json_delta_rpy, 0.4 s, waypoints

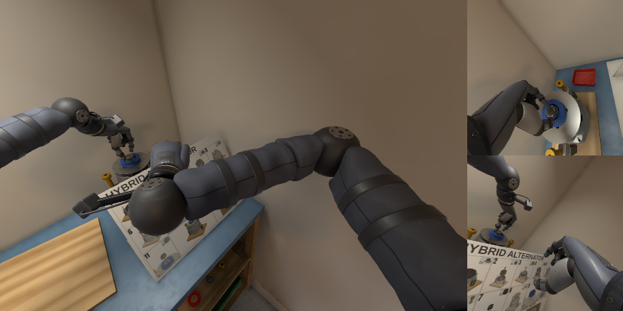R 495 111 316, 57 7 -82, 81 9 57, 32, tips 15 14 124, 15 79 126, 6 44 74, -10 40 66, -21 39 59. L 703 313 229, -1 1 -100, -98 21 1, 18, tips 15 -24 124, 15 -70 125, 6 -43 73, -10 -41 65, -22 -40 57. Base. Camera 135 -8 617, 79 -8 -60, -10 -99 0

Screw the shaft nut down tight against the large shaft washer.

{"right": {"position": {"x": 1.2, "y": -0.7, "z": -1.2}, "rotation": {"roll": 0.0, "pitch": 0.1, "yaw": 0.0}, "grip": 0.33, "thumb": {"thumb_x": -0.1, "thumb_y": 0.2, "thumb_z": 0.0}, "index": {"index_x": 0.0, "index_y": -0.1, "index_z": 0.0}, "middle": {"middle_x": 0.0, "middle_y": 0.1, "middle_z": 0.0}, "ring": {"ring_x": 0.4, "ring_y": -0.2, "ring_z": 0.5}, "little": {"little_x": 0.4, "little_y": 0.0, "little_z": -0.5}}, "left": {"position": {"x": 1.8, "y": -1.4, "z": -1.4}, "rotation": {"roll": -0.1, "pitch": -0.4, "yaw": 43.0}, "thumb": {"thumb_x": 0.8, "thumb_y": 0.0, "thumb_z": -0.2}, "index": {"index_x": -0.4, "index_y": -0.2, "index_z": -0.1}, "middle": {"middle_x": -0.2, "middle_y": -0.1, "middle_z": 0.3}, "ring": {"ring_x": 0.0, "ring_y": 0.0, "ring_z": 0.2}, "little": {"little_x": 0.5, "little_y": 0.3, "little_z": 1.7}}}
